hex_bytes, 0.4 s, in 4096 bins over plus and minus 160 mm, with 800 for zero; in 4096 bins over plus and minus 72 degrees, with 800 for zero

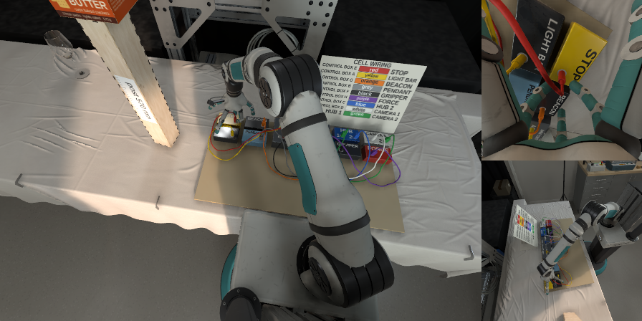R -26 780 637, 0 100 0, 62 0 78, 135, tips 0 -118 127, 112 -37 129, 12 18 147, -51 69 147, -21 -7 147. Base. Camera 869, 0 88 47, 100 0 0

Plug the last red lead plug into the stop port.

7748683C58008007E326280080080080080080080D8067F6800800800800800800800800800
